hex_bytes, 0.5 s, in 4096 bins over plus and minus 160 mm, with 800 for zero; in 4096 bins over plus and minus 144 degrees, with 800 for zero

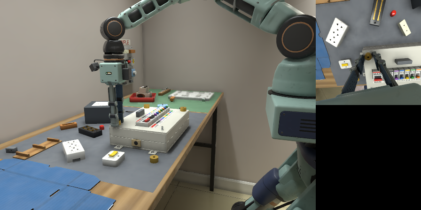R -137 222 745, 0 100 -1, 20 1 98, 33. Base. Camera 1093, 0 23 97, 100 2 0

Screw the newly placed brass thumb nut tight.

8008017FA8007FC6D2E6E800800800
